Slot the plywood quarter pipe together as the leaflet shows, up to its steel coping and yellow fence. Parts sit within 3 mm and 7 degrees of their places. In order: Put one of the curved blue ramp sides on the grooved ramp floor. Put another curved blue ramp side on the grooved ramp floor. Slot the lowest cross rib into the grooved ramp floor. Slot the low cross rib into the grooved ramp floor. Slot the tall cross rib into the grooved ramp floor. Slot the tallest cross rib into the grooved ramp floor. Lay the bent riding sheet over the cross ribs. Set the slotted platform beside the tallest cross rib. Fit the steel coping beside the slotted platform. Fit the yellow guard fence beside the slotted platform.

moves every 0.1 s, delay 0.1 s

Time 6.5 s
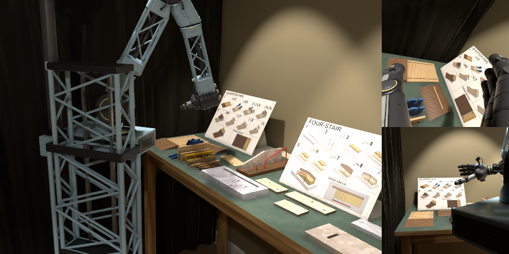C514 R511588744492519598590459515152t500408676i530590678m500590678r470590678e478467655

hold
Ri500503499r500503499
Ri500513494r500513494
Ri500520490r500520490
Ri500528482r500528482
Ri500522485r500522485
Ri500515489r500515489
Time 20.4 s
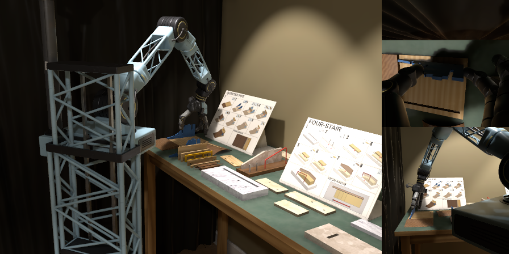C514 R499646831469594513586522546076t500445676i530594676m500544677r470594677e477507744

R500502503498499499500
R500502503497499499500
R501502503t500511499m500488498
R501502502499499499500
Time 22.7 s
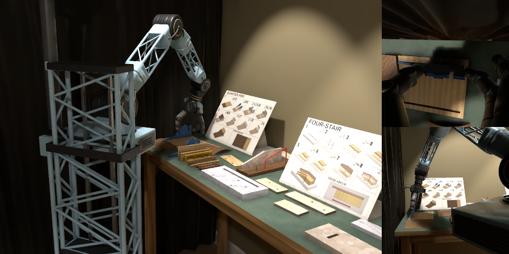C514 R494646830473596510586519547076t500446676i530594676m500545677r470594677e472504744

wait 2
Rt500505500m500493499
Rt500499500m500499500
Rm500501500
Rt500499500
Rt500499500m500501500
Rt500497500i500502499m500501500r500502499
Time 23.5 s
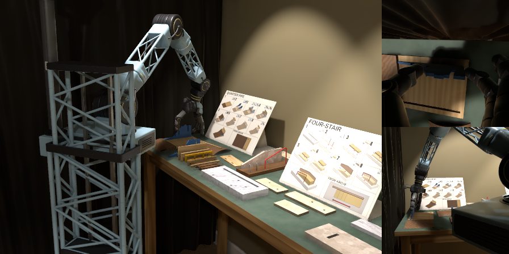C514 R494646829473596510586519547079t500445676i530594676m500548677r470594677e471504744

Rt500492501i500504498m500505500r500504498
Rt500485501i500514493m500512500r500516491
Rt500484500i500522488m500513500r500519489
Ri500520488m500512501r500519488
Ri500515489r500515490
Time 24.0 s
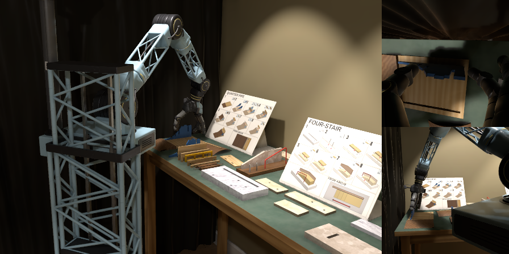C514 R494646829473596510586519547101t500433677i530607670m500557678r470607670e471504744

Rm500504500r500511491
R500496500i500505496r500507494
R500491500t500501500r500504496
R500483500t500502500i500505496
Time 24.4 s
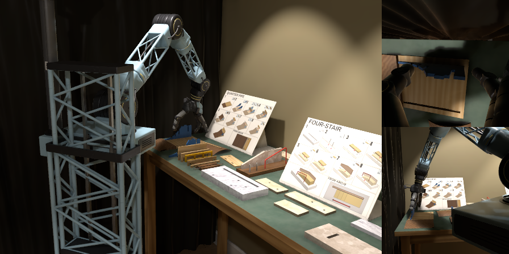C514 R494646829473596510586519547114t500427676i530618663m500564678r470622659e471504744

R500476500t500502500i500505496
R500474500t500503500
R500479500t500503500
R500487501t500503500
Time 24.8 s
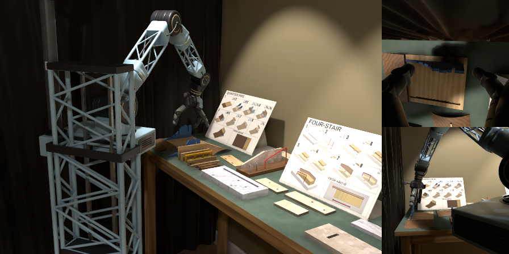C514 R494637829473596510586519547112t500429676i530623658m500565678r470624657e469499741

R500494500t500503500
hold
hold
hold
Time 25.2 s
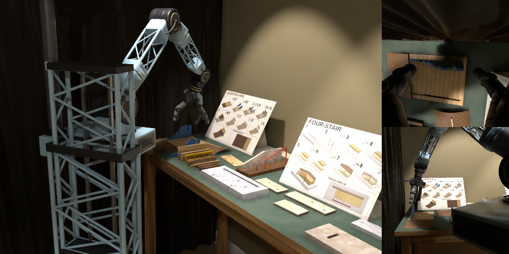C514 R494634829473596510586519547109t500432676i530625657m500565678r470624657e468498740

R501500495t500503500m500496500
R502500488t500504500m500495500
R504500476500500501500t500504500
R505499466t500504500
R507499456501500501500t500501500m500496500r500500501
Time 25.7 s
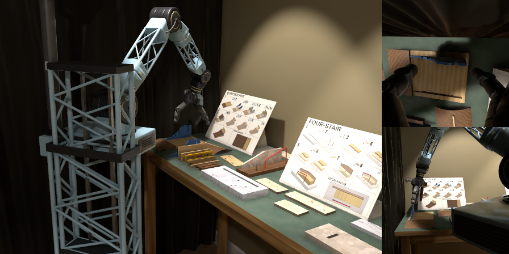C514 R494634825473596510586520547102t500435676i530625657m500561678r470624657e469495738

R507499451t500503500i500497503m500491500r500497503
R508500448t500501500i500500499m500501500r500501500
R509500448500500501500i500500499m500503500
R509500448
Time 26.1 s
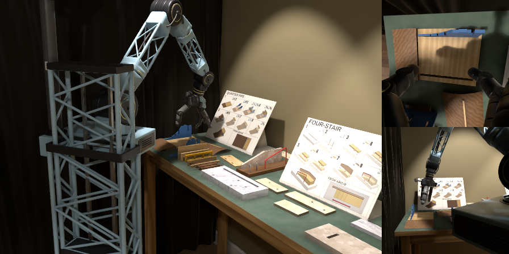C514 R497634805472595511586519547094t500437676i530623659m500555678r470623658e471487726

R509500448500500501500i500502499
R508500449i500501500
R508499449500500501500
R508499449i500499501
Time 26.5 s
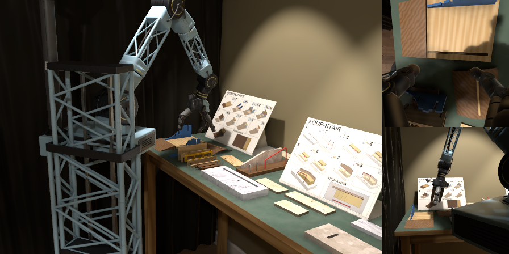C514 R501634784471595512586520547099t500437676i530626656m500560678r470625657e473480715

R508500449500500501500
R507501454
R506502461499499501500
R504502474499499501500
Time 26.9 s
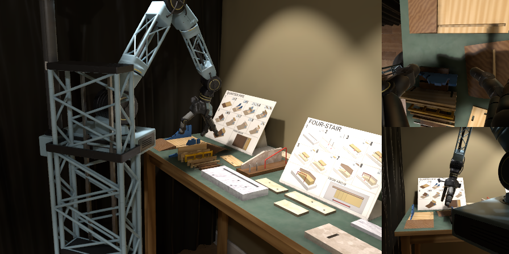C514 R504634763471595513586520547099t500437676i530625657m500560678r470625657e475476704

R502503485
R501502493
hold
hold
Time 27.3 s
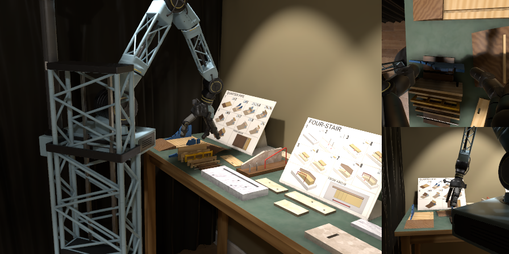C514 R505635755470595513585521548099t500437676i530625657m500560678r470625657e476475701

hold
hold
R500504500
R500509500
R500516500
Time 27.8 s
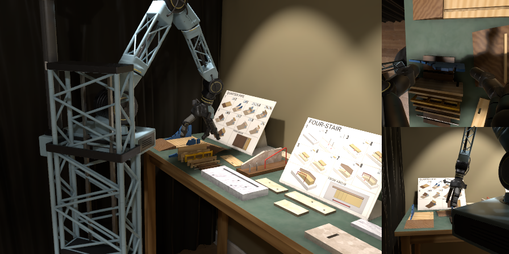C514 R505636755470595512585521548099t500437676i530625657m500560678r470625657e476475701

R500520500
R499519500
R500516500
R500511500
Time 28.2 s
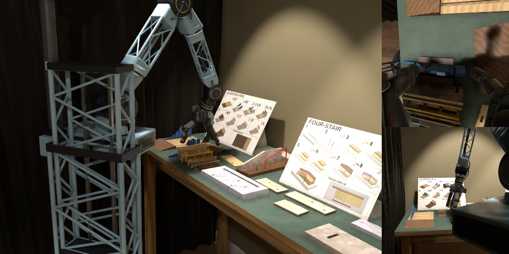C514 R505644755470594512585521548099t500437676i530625657m500560678r470625657e481479704

R500507500
hold
hold
Rt500502500m500498500
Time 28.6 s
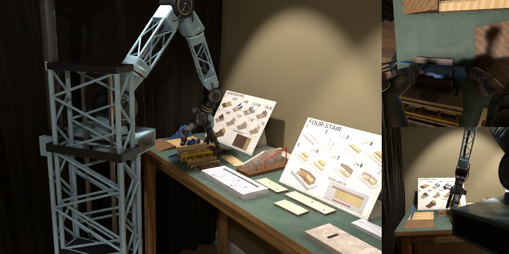C514 R505646755470595512585521548099t500437676i530625657m500560678r470625657e483481705

Rt500505500m500494500
Rt500509500m500491500
Rt500511500m500489500
Rt500509500m500489500
Rt500507500m500495500
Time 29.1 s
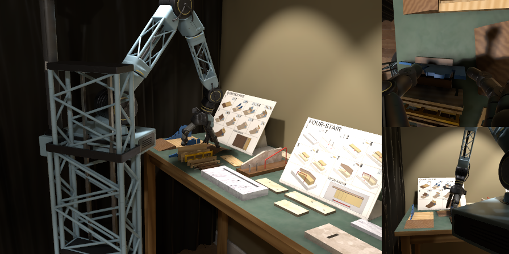C514 R505646755470595512585521548084t500444676i530625657m500552678r470625657e483481705

Rt500499500m500499500
Rt500502500i500499501m500494500r500497502
Rt500506500i500495504m500488499r500493506
Rt500509499i500491508m500485498r500493506
Rm500487498r500492506
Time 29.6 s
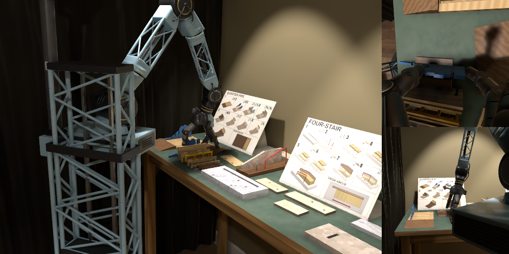C514 R505646755470595512585521548077t500447676i530621660m500547678r470621660e483481705

Rt500511499i500492506m500486498r500492506
Ri500492506r500492506
Ri500492506r500492505
Ri500492505r500492505
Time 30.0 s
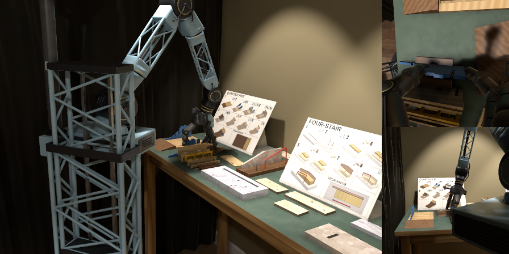C514 R505646755470595512585521548076t500447676i530612667m500547678r470612667e483481705

R500499500i500496503r500492505
Rr500492505
R500498500i500498501r500492505
R500498500i500500499r500494503
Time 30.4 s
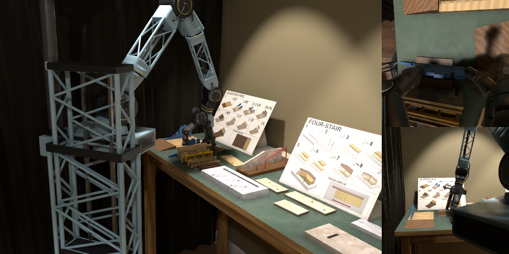C514 R505646755470595512585521548076t500448676i530607671m500547678r470602673e483481705

R500498500
R500498500
Rr500498500
R500499500
